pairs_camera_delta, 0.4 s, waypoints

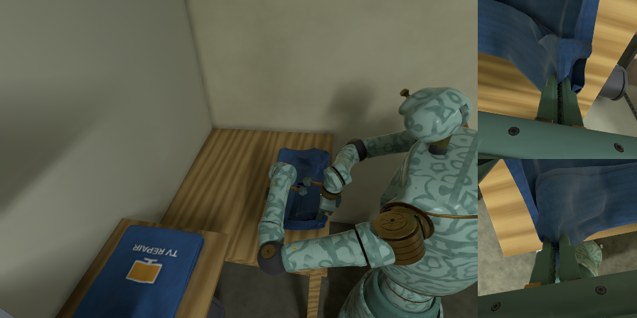R 299 207 1103, -10 73 68, 26 -64 73, 7. L 134 204 1134, -6 73 68, -25 65 -72, 3. Base. Camera 1042, -12 -76 -64

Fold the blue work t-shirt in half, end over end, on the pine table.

R: position x=+5 y=-49 z=-2 rotation rx=-0.5 ry=-2.7 rz=+2.7 grip=+1 | L: position x=+6 y=-52 z=-1 rotation rx=+0.4 ry=-1.6 rz=+1.7 grip=-3 | base forward=+0 left=+0 turn_left=+0.0
